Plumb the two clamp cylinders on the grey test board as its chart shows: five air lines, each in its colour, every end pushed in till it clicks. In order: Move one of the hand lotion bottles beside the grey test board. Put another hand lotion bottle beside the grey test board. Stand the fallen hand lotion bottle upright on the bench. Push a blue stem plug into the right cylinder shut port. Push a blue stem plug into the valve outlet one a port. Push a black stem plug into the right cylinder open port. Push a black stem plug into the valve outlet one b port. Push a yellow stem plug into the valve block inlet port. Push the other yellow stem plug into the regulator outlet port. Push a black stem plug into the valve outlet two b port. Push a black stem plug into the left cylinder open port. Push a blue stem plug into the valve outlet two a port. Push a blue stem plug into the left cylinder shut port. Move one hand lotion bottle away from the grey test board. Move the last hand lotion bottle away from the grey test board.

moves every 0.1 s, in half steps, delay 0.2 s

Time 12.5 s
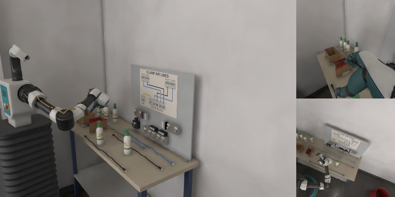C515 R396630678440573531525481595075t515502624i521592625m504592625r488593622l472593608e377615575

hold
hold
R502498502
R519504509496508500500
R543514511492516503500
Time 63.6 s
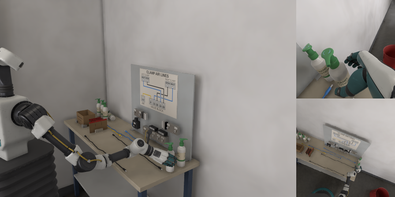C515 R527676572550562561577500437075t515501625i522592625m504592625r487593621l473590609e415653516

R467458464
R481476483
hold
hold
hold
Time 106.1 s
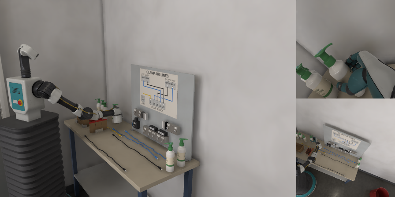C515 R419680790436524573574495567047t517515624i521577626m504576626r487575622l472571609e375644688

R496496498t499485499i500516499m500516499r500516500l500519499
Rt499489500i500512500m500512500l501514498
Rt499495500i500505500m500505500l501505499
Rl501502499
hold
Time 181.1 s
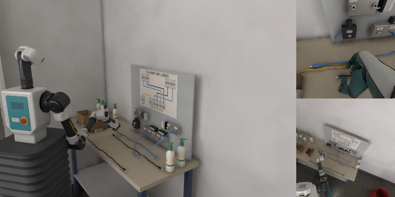C515 R425683707474581552595514527013t517527606i517567608m506543574r490540566l479539560e381667606

R491508515503466486500
R493520515503470488500
R495530512503476490500
R496536506503486492500
R496532500502494496500
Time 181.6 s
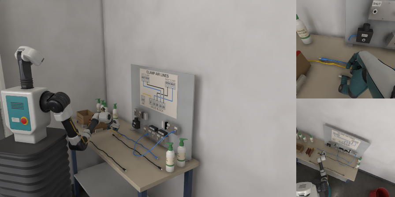C515 R423687711469583545585503553013t517527606i517567608m506543574r490540566l479539560e384667604

R496520498
hold
hold
hold
R502512502500498498500t500502499i500498499
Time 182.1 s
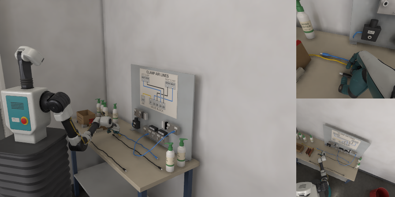C515 R423694711469584545582500557013t517527606i517567608m506543574r490540566l479539560e384667603

R508530505t501506498i501494498m500500498r500500498l500500498
R510540505502498500500t500502499i500498499m499500500r500501500l500499500
R506536504502498500500t501506498i501494498m500500498r500501498l500500498
R502526502t500500501i500499500m500500501r500500501l500500501
R498516500t500504499i501495499m500500498r500500499l500500499
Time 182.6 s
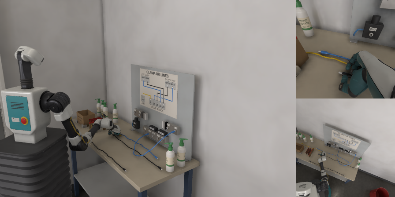C515 R425700712468584545582500558008t518531605i518563606m506543573r490540565l479539559e385667604

R498506500t499497502i499503502m500500502r500500502l500500501
Rl500500501
Rt500496502m500501503r500500503l501500502
Rt500503501i501496500r500500502
Rr500500501
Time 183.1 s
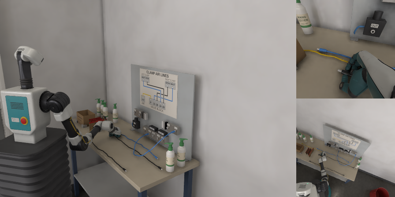C515 R425702712469584545581499558006t518532606i518563608m506543573r490540565l479539559e385667604

Ri501495500m500500501
Rt499503500i500495500
Rt499498500i499500500
Rt500504497i501495497m500500499r500501499l500500498
Rt501509495i502490495m500500497r500500497l500500497
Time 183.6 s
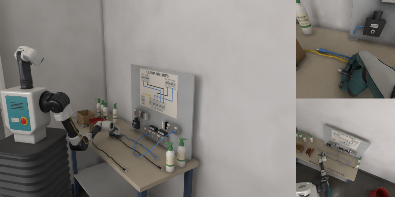C515 R425702712469584545581499558002t518534607i518558608m506544573r490540566l479539560e385667604

Rt501513493i502488493m500500497r500500497
Ri502489494m500500497r500500497l501500497
Rt501512494i502488494m500500497r500500497
R494504496m500500497r500500497l501500498
R494496496502500504500t501513494m500500497r500500497l500500498
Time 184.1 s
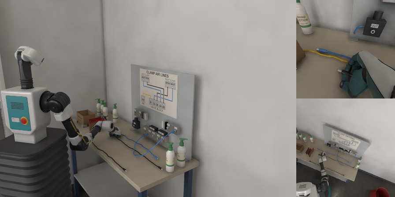C515 R426702713469584545581499558000t518535605i519557607m506544570r490540562l479539556e385667604

R494486498504500506500m500500497l500500498
R496476498511500509500m500500497r500501497l500500498
R498466498517500511500t503512494i495491494m500500497l500501498
R500464496523500514500t503510495i495493496m500501498
R498464498525500518500t503505498i496496498m500501498r499501498l500501499
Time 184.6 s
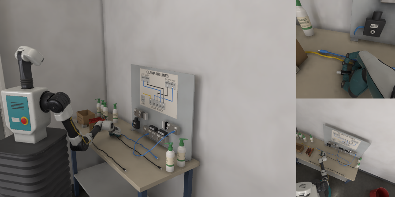C515 R425700713465580549581500558000t516537605i525553607m506544565r491541558l479539553e387667601

R498468498525500518500i499494497l500501499
R498476498521500514500r499501499
R498484498513500509500r500502499l500501499
hold
hold
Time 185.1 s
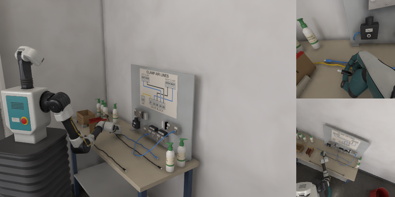C515 R425692713456564563582499558000t516535606i519557609m506545562r490542556l478541551e390668596

hold
hold
hold
R498498500
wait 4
R488482505504500506500
R481466510509500513500
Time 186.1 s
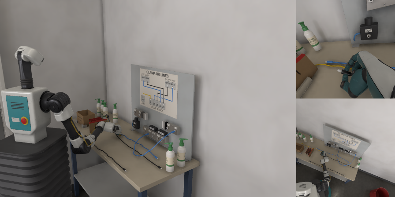C515 R425692713455563563582500558001t516535606i519557609m506545562r490543555l478542551e391668596

R471446514514500521500
R465434515514500527500
R457418515517498533500
R453410514519496535500
R453404512521496534500
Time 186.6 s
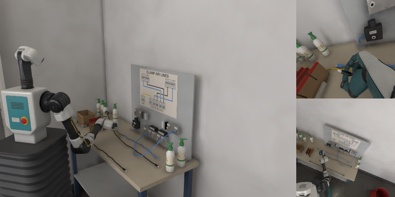C515 R417678717445546569581509558001t516535606i519557609m506545562r490543555l478542551e390668596

R452402508521496532500t501507497
R452398502519494533500
R452398498518494531500
R453396494520494529500
R457396487520496527500
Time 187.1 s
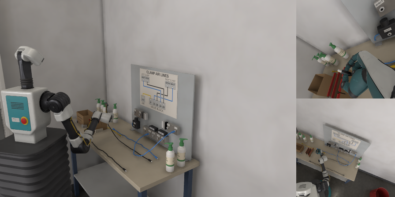C515 R405653719433516572574522564001t516535606i519557609m506545562r490543555l478542551e388668598

R460394481520496525500
R464396477520498525500
R468396472522498522500
R471394466522500520500
R477394460523502518500
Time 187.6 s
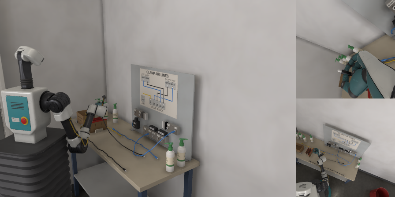C515 R396626714431488571567526569001t516535606i519557609m506545562r490543555l478542551e384669599

R483396457523504518500
R485396461523504516500
R485392467521504512500
R484390475519502509500
R483388485514498503500
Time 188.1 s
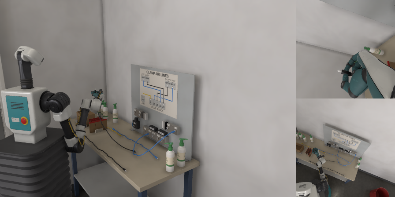C515 R392599704436465569566522572001t516535606i519557609m506545562r490543555l478542551e377668603

R480386498512496497500
R476386506508494493500
R469388512505492488500
R465388515501490484500
R461388515498488478500
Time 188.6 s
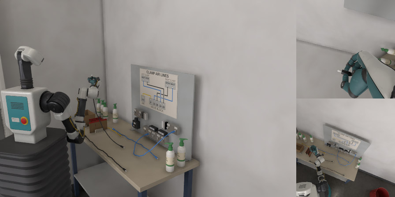C515 R387571704433461563564513576001t516535606i519557609m506545562r490543555l478542551e376657624

R459388513498488474500
R460404507498490474500
R464420503496492476500
R472440498496494480500
R480458498499496486500
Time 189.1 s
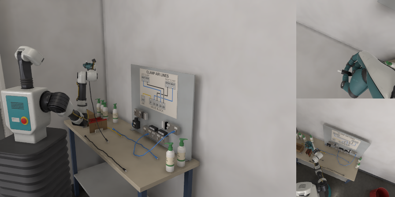C515 R378547707421477557558503582001t516535606i519557609m506545562r490543555l478542551e379635645

R488478497
R494488498500500498500
R496496498
hold
hold
